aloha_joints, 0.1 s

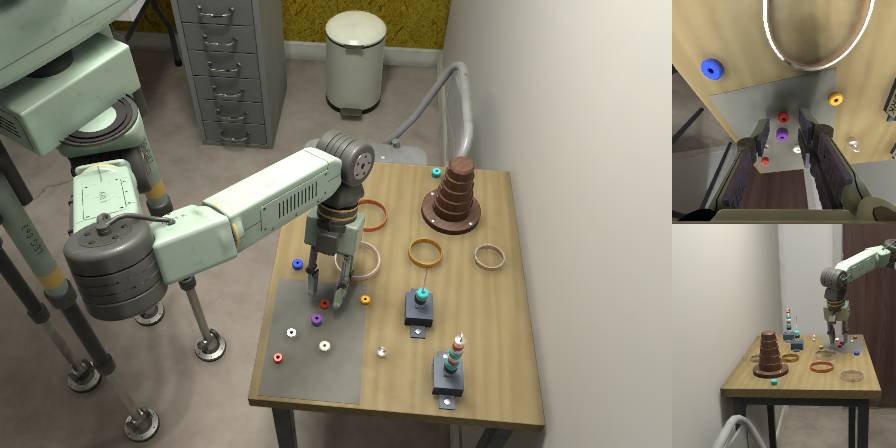R joints 42 113 -88 125 -77 97 -23, 605 71 42, 8 -33 -94, 97 25 0, 36. Torso joints 572. Base. Camera 911 -391 875, -34 54 -77, 84 54 1
[0.732, 1.973, -1.533, 2.173, -1.351, 1.694, -0.403, 0.30, 0.572, 0.000, 0.000, 0.000]

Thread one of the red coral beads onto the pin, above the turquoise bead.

[0.785, 1.936, -1.517, 2.185, -1.360, 1.656, -0.433, 0.30, 0.572, 0.000, 0.000, 0.000]
